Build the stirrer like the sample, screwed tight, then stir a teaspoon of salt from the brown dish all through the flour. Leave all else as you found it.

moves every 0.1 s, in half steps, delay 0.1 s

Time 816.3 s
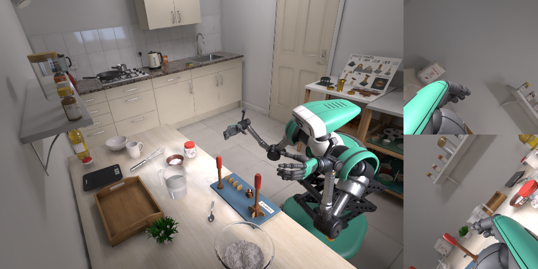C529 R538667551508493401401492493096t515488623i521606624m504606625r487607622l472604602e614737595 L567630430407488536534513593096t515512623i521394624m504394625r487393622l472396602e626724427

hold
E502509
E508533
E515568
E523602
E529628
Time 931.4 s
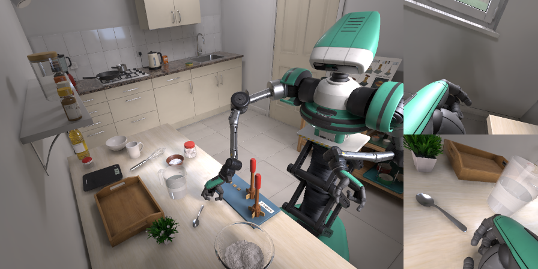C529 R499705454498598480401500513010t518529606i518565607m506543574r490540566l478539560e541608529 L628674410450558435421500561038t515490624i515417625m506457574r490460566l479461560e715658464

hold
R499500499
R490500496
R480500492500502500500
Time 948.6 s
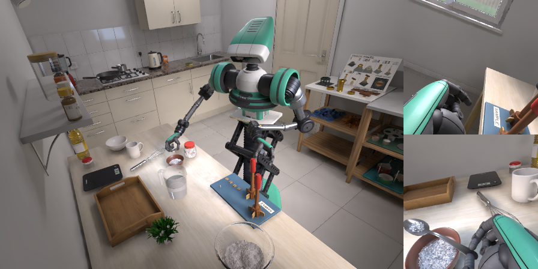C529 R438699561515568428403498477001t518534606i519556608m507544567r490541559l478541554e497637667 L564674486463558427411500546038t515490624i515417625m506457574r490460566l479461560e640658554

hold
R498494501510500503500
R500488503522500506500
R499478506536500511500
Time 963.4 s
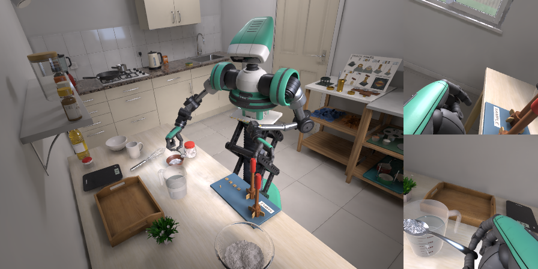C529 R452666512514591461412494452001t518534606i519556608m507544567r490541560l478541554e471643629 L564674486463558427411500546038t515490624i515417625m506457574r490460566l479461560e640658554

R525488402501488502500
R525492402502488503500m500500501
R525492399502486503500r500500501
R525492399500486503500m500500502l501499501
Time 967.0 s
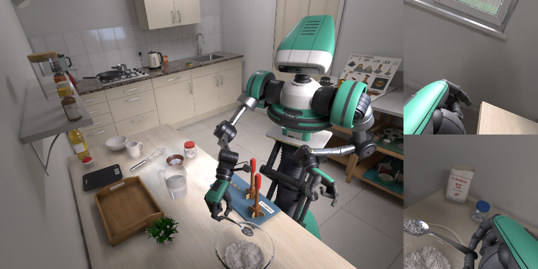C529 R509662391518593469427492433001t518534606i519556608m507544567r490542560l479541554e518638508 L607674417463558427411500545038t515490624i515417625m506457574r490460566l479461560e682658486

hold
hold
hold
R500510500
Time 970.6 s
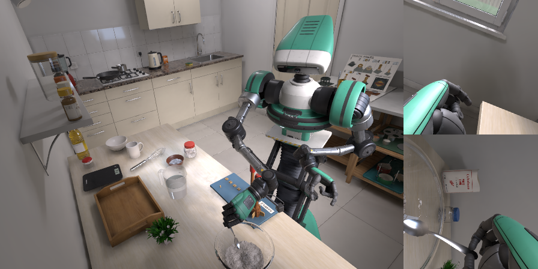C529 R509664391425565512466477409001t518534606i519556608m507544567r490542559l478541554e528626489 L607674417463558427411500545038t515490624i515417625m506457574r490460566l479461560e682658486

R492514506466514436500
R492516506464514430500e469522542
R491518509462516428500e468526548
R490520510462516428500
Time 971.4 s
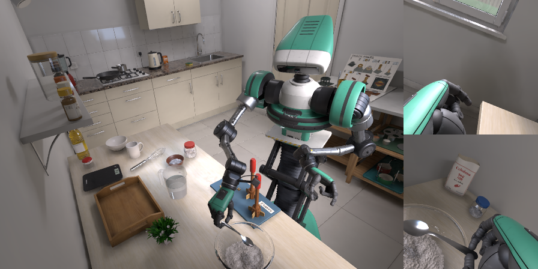C529 R509673393506597476429488431001t518534606i519556608m507544567r490542559l478541554e519637506 L607674417463558427411500545038t515490624i515417625m506457574r490460566l479461560e682658486

R479518580485538476500
R475518598492542489500e491534583
R473518609498544494500l500500501
R472520607502546496500r500500501
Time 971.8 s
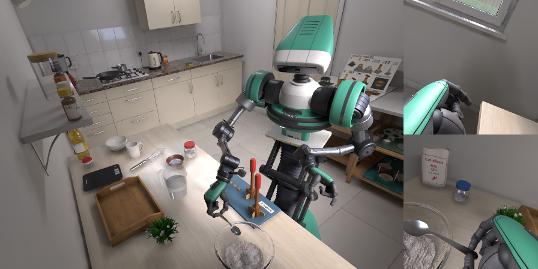C529 R504677409512592464412494453001t518534606i519556608m507544567r490542559l478541554e517646522 L607674417463558427411500545038t515490624i515417625m506457574r490460566l479461560e682658486

R471530603506546498500m500500501
R468540595510546497500l501499501
R466550592516546498500r500499501e506512535
R462556587518546497500m499500501
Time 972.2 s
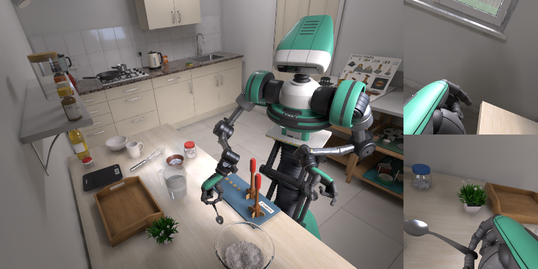C529 R498683429504593465401498483001t518534606i519556608m507544568r490542560l479540555e518650536 L607674417463558427411500545038t515490624i515417625m506457574r490460566l479461560e682658486

R464560583520544497500l500500501
R467562576519542496500
R474562559514532499500
R482564540510522500500
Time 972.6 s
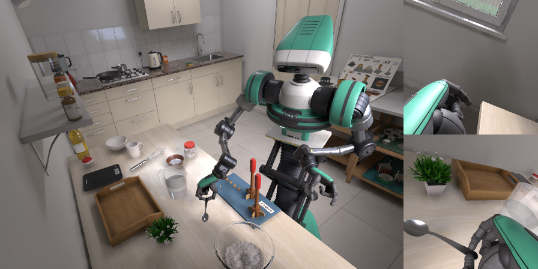C529 R491695446498597476401501513001t518534606i519556608m506543569r490541561l479540556e520653540 L607673417463558427411500545038t515490624i515417625m506457574r490460566l479461560e682658486

R491560521507512500500
R496552508m500500499l500500499
R500540500500500500500r499501499e503502498
R500530500l500501498
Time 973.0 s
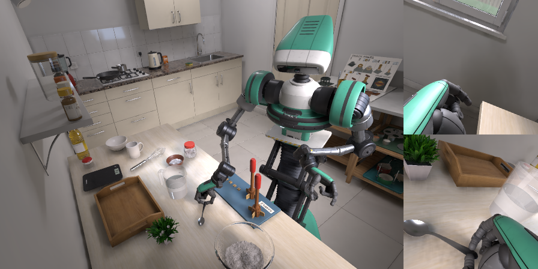C529 R489707450496598480402500520001t518534606i519556608m506543568r490541561l478540555e523655541 L607674417463558427411500545038t515490624i515417625m506457574r490460566l479461560e682658486

R500518500m500501499r500501499
R500512500
hold
hold
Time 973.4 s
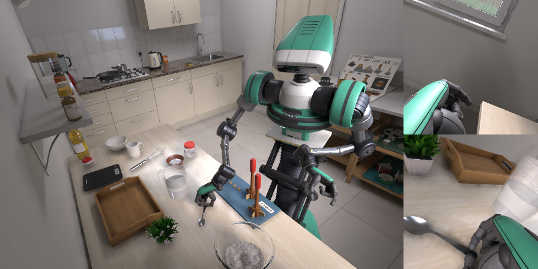C529 R489710450496598479402500520001t518534606i519557608m506544567r490542560l478541554e523655541 L607673417463558427411500545038t515490624i515417625m506457574r490460566l479461560e682658486

hold
Rt500502499i500497498
Rt500501500i500499500
Rt500499500i500501500
Rt500498500i500501500
Rt500497500i500502500
Rt500497501i500503500
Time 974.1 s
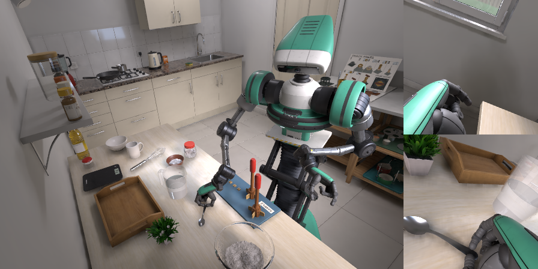C529 R489710450496598479402500520002t518533606i519557608m506544567r490542560l478541554e524655541 L607674417463558427411500545038t515490624i515417625m506457574r490460566l479461560e682658486

Rt500493502i499508500m500500501r500500501l500500501
Rt500492501i499510500m500499504r500499503l500500502
Rt499492501i499506500m500499505r500499504l500500503
Rt499494501m500499505r500498503l500500502
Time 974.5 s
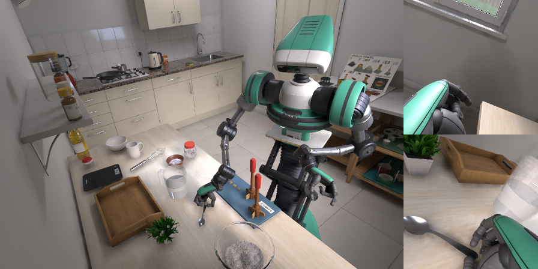C529 R489710450496598479402500520010t518529606i518564607m506544568r490542561l478541555e524655541 L607673417463558427411500545038t515490624i515417625m506457574r490460566l479461560e682658486

Ri500499500r500499503l500500502
R503494500m500500502
R503482500l501498503
R500452500t500501501r500500501
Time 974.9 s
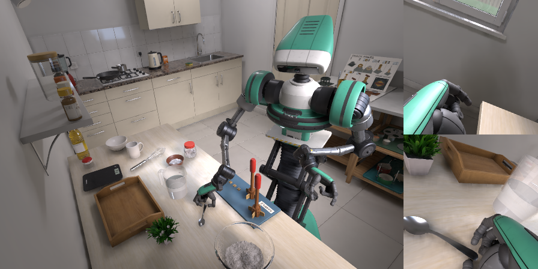C529 R489710450496598480402501520015t517524606i518566607m506543573r490540565l478541557e524655541 L607674417463558427411500545038t515490624i515417625m506457574r490460566l479461560e682658486

R499422498t500504500
R500398497
R502390499t500503499e475480493
R502386499e472476488
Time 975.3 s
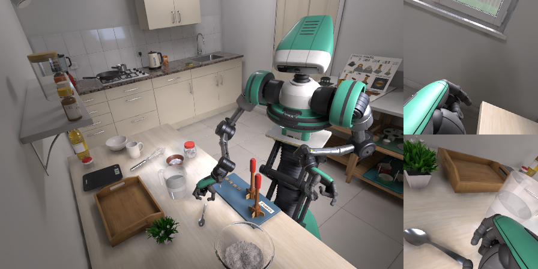C529 R489697450496598479402500520013t517526607i518566607m506543574r490540566l479539560e521653541 L607673417463558427411500545038t515490624i515417625m506457574r490460566l479461560e682658486

R500390500t500501500e474476484
R502408499
R500434500
R500464500
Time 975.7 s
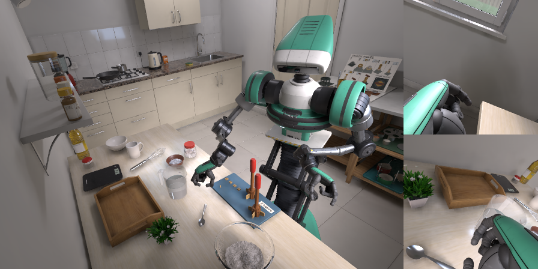C529 R489675450496598479402500520012t517528606i518566607m506543574r490540566l479539560e516649539 L607673417463558427411500545038t515490624i515417625m506457574r490460566l479461560e682658486

hold
hold
hold
Rt500499501i499501502m500500501
Rt501494509i499509511m500501512
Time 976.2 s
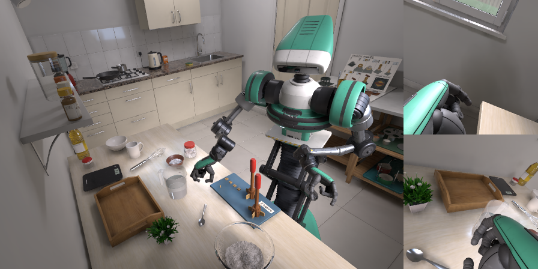C529 R489671450496598480402500520011t517528607i518566607m506543574r490540566l479539560e516648538 L607674417463558427411500545038t515490624i515417625m506457574r490460566l479461560e682658486

Rt502479517i499523517m499512533
Rt501468516i502534514m499542548
Rt498468508i504527506m500555539
Ri504515500m501547519
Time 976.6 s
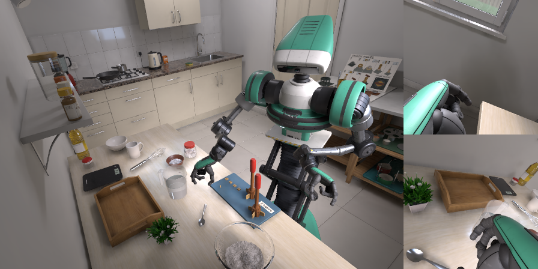C529 R489671450496598480402500520047t519510623i517589625m505554607r490540566l479539560e516648538 L607674417463558427411500545038t515490624i515417625m506457574r490460566l479461560e682658486

Rt497490498i505506499m501529503
Rm501513499
hold
R503498500t499506501i501498501m500499500
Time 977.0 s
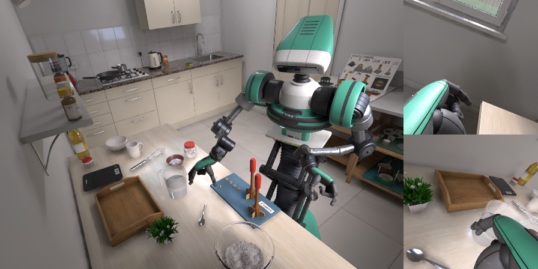C529 R489671450496598480402500520096t516489623i523605624m506604626r490540566l479539560e516648538 L607674417463558427411500545038t515490624i515417625m506457574r490460566l479461560e682658486

R510498503499492498500t500512501i501492501m500491500
R523500508496482495500t500515501i500488501m500488500
R543500515493464488500t500513500i500488500m500489500
R561500522490448483500t500512500i500490500m500488500
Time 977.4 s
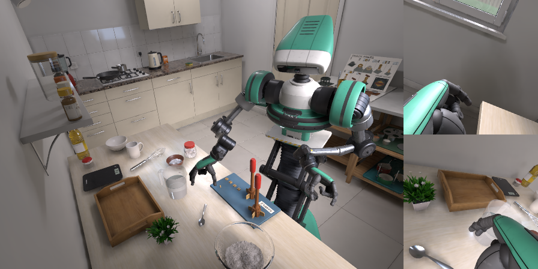C529 R491671450499598478401502514083t515499624i524597626m506598625r490540566l479539560e516648540 L607674417463558427411500545038t515490624i515417625m506457574r490460566l479461560e682658486

R573498526487438479500t500512500i500489500m500488500
R579500527487434479500t500508500i500489500m500488500e497480594
R583500526482432479500t500506500i500500499m500499500
R583500526477432479500t501518498i500495500m500494499r500501498l500501498
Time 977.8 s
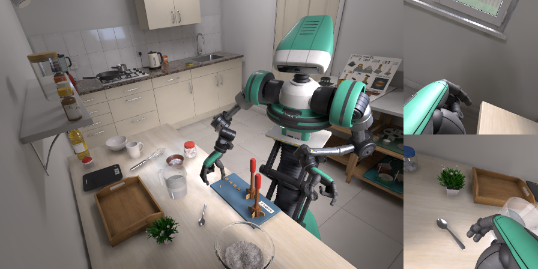C529 R505671455520595474404514475055t515513624i524583626m506584625r490540566l479539560e516647556 L607673417463558427411500545038t515490624i515417625m506457574r490460566l479461560e682658486

R584502527472434478500t500501500m500497500r499500500l500501500
R584502527467436479500t500510498i500490499m500491498r500500499l500500499
R582502527465440479500t499492501i500498500m500499501r500500501l500499501
R575500525466446480500
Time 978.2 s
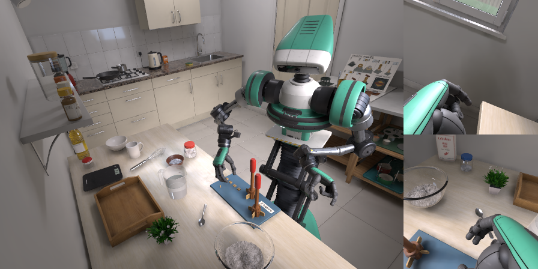C529 R523671460544585472427516433042t516521624i524578625m506578625r490540565l479540559e517640575 L607674417463558427411500545038t515490624i515417625m506457574r490460566l479461560e682658486

R556500519473458483500m500502501
R537500510480472490500
R518500504490486493500
hold
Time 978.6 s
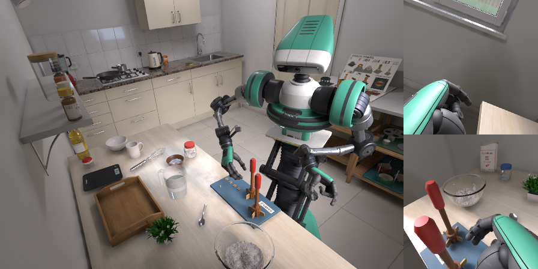C529 R535670464561574472452507413047t515516625i524578626m506578626r490540566l479539560e518633584 L607674417463558427411500545038t515490624i515417625m506457574r490460566l479461560e682658486

hold
R500500500500500500500
hold
R504500499
R513502498
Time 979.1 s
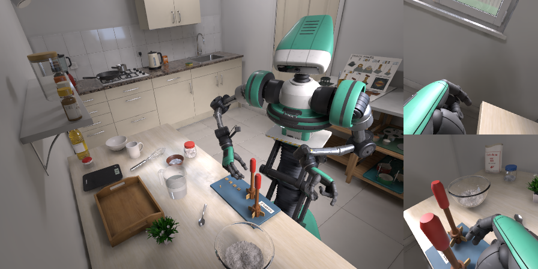C529 R536670464563573472454506412048t515516625i524578626m506578625r490540566l479539560e518632585 L607674417463558427411500545038t515490624i515417625m506457574r490460566l479461560e682658486

R527504493t500503500i500499500m500499500
R542504487t501510498i500495499m500496499r500500499l500501499
R552502479t500506500i500495500m500495500r499500500l500501500
R554500475t500509500i500491500m500491500
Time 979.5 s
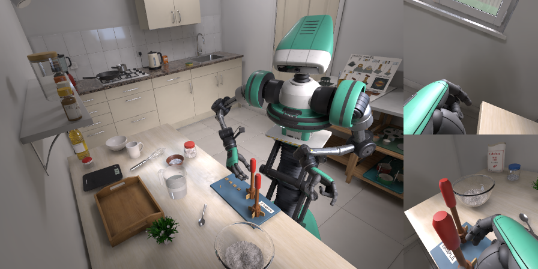C529 R542671462563573473454506412040t515521624i524576625m506576625r490540565l478539559e519635583 L607674417463558427411500545038t515490624i515417625m506457574r490460566l479461560e682658486

R548500475t500499500i500495500m500494500r500500501
R541500478t501514497i499493499m500494498r500500499l501500499
R533500484t500501500i500499500m500499500r501500500l501499500
R522500489t500502501i500496501m500496501
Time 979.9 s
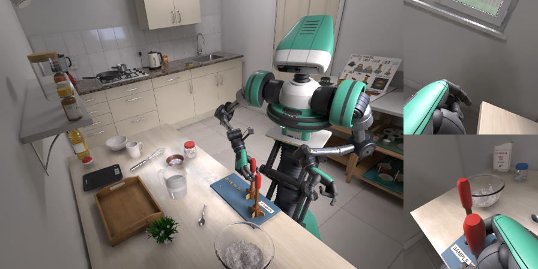C529 R551671457563573473454506412024t516529623i523568625m506568624r490540565l479540559e523644578 L607674417463558427411500545038t515490624i515417625m506457574r490460566l479461560e682658486

R514500495t499499501m500497501r500500501
R508500497t500501500i500499500m500499500
Rt502519494i499490497m500491496r500500498l500501498
Rt500501500i500499499m500499500r499500500l500501500
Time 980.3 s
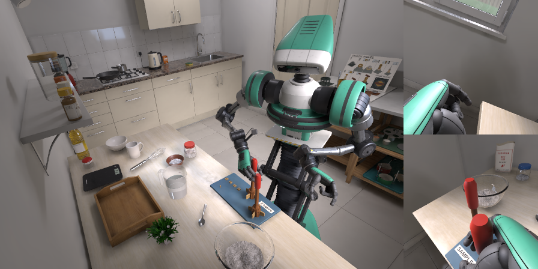C529 R554671456563573473454506412021t515529624i523566626m506566625r490540566l479539559e525647576 L607674417463558427411500545038t515490624i515417625m506457574r490460566l479461560e682658486

Rt499501501i500496500m500497501r500500501
Rt499495503i501499501m500499502r500500501l500500501
Rt500500501m500496501
Rt500504500i500496500m500495500
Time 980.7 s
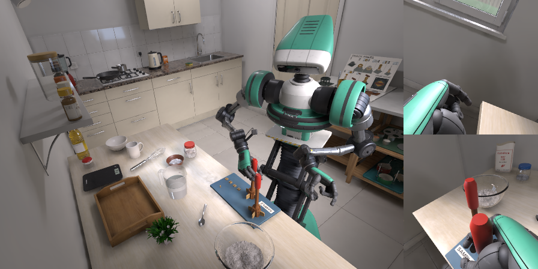C529 R554671456563573473454506412013t515533624i524561625m506561625r490540566l479539559e525647576 L607674417463558427411500545038t515490624i515417625m506457574r490460566l479461560e682658486

Rt500505500i500496500m500495500
Ri500496500m500494500
Rt500504500i500495500m500495500
Rt500504500i500495500m500494500
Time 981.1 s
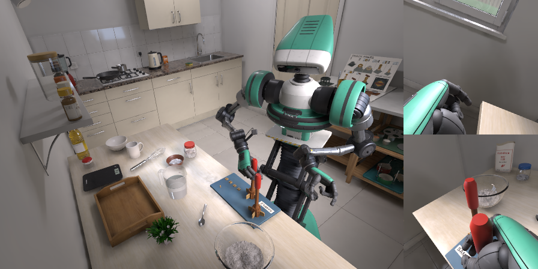C529 R554671456563573473454506412003t515538624i524556625m506555626r490540566l479539559e525647576 L607674417463558427411500545038t515490624i515417625m506457574r490460566l479461560e682658486

Rt500504500i500495500
Rt500503499i500498499m500498499
Rt501516494i498492497m499492496r500500498l500500499
Rt503530485i496486493m499486491r500500497l500500497
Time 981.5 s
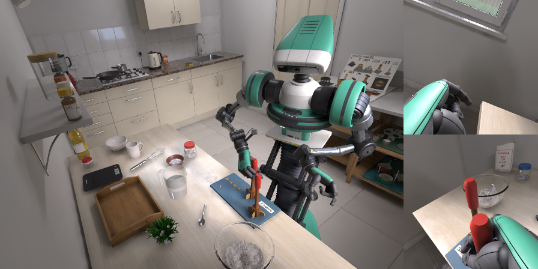C529 R554671456563573473454506412000t515541624i524552625m506551625r490540566l479539559e525647576 L607674417463558427411500545038t515490624i515417625m506457574r490460566l479461560e682658486

Rt505535480i495483492m498483489r500500497l501500497
Rt504526487i496487494m500488493r500500497l501501497
Rt503522489i496488495r500500497l501501498
Rt505533479i494480490m498483489r500500497l500500498
